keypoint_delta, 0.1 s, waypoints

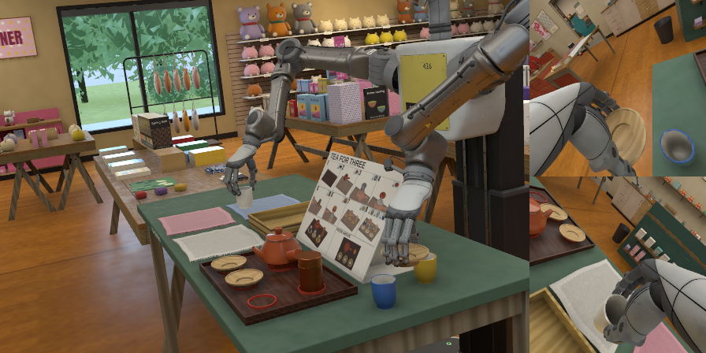R -117 437 1824, -1 100 0, -77 -1 -64, 49, tips 13 16 134, 24 80 136, 7 83 135, -11 76 131. L 245 439 1130, -2 100 -1, 59 2 81, 93, tips 9 6 133, 25 -104 135, 7 -104 135, -11 -100 131. Base. Camera 593, -2 21 98, 99 11 0

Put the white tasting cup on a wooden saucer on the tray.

R500499500490501490511501508t499517497i500490498m500493498r500499500 L450500510491500488509500512t498492501i500503501m499503501r500501500 B501500500
